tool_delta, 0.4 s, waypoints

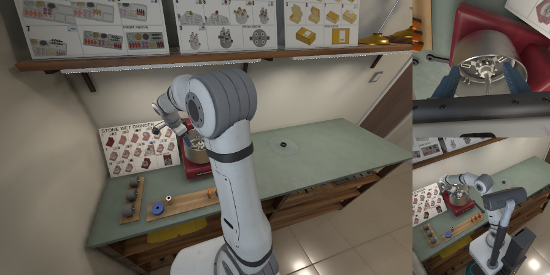R -109 461 553, 25 95 21, -61 -2 79, 69. Base. Camera 731, 0 63 78, 100 0 0

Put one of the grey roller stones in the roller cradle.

R642519506507517522500 B500500500
